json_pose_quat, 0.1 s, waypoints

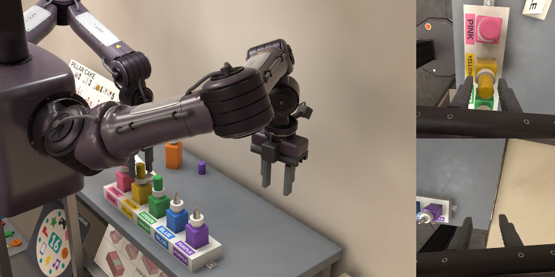R 467 -321 247, 0 0 -100, 23 -97 0, 42. L 383 90 129, 0 0 -100, 100 -4 0, 39. Base. Camera -328 -1072 920, 56 69 -46, 78 -63 0
{"right": {"position": [0.467, -0.321, 0.247], "rotation": [0.000, 0.993, 0.118, -0.002], "gripper": 0.042}, "left": {"position": [0.383, 0.090, 0.129], "rotation": [0.002, -0.721, -0.693, -0.001], "gripper": 0.039}, "base": [0.000, 0.000, 0.000]}

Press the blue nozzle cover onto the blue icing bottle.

{"right": {"position": [0.466, -0.321, 0.247], "rotation": [0.001, 0.993, 0.116, 0.000]}, "left": {"position": [0.384, 0.090, 0.130], "rotation": [0.001, -0.722, -0.692, -0.002]}}
